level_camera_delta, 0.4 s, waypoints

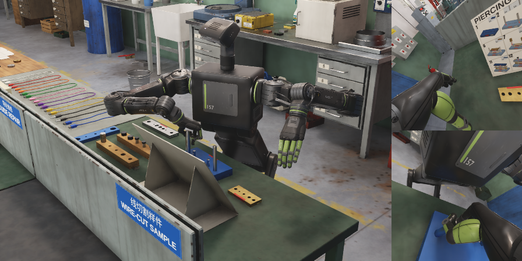R -40 847 1784, 3 100 1, 94 -4 33, 0, tips 46 52 86, 17 51 125, 6 45 79, -10 40 75, -24 39 71. L 288 724 1399, 0 100 -1, 44 1 90, 96, tips 15 12 123, 21 -106 124, 4 -106 125, -13 -107 122, -28 -104 102. Base. Camera 939, -1 41 91, 100 3 0

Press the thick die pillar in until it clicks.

R497502495501500500500t469487490i500497500m500499496r500500492l502500489 L497504492501500500500 B500500500
